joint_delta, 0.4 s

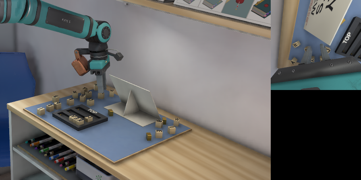R joints -2 10 100 -7 67 -116, 752 -4 850, 6 -12 -99, -86 -51 1, 29. Camera -392 -1174 1490, 70 61 -36, 68 -73 7

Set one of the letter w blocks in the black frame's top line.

R484562424507495384500
